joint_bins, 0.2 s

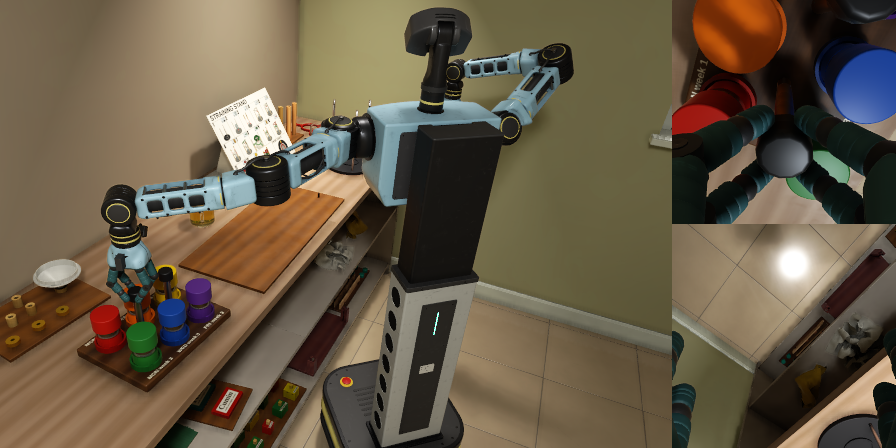R joints -23 126 28 122 119 -73 -47, 394 -263 284, 0 0 -100, 0 100 0, 112, tips 19 -66 131, 19 66 131, -19 66 131, -19 -66 131. L joints 93 135 -97 50 -89 84 163, -103 756 170, -1 0 -100, -38 -93 0, 11, tips 19 13 132, 19 -13 132, -19 -13 132, -19 14 132. Torso joints 743. Base. Camera -1105 650 927, 81 -29 -51, -30 -95 6

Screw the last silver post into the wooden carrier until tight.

128 128 128 128 128 128 128 255 128 128 128 128 128 128 128 128 128 128 128 128 127 129 128 129 130 127 52 0 128 120 125 128 141 123 128 140 123 128 116 123 128 128 128 128
